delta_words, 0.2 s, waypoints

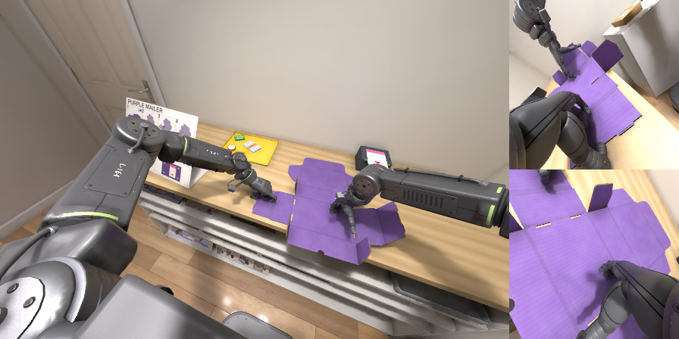R 295 528 290, 3 85 -53, -3 53 85, 81, tips 13 -26 94, 18 104 95, 3 103 95, -10 105 93, -24 101 75. L 37 565 403, 9 100 -2, -96 9 27, 32, tips 13 -8 91, 13 -69 92, 5 -37 62, -8 -34 55, -18 -33 50. Base. Camera 566, 0 69 72, 100 0 0

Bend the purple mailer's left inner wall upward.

R down 11 near 2 tipnear 3t500500500i501502499m501519492r500501499l500501499 L right 6 up 9 near 1 tipnear 3 tipright 11 close 1t500499500i500500500m499500500r501500500l500500501 B500500500
